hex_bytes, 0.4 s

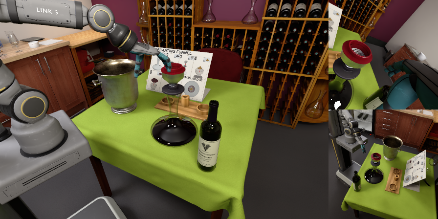R -50 233 580, 9 99 13, 98 -11 18, 81, tips 13 -15 101, 18 94 102, 3 94 103. Base. Camera 611, -2 55 83, 100 4 0

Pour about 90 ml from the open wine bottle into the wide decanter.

59887E8D55B0913A89016800800800800800800800800800800800800
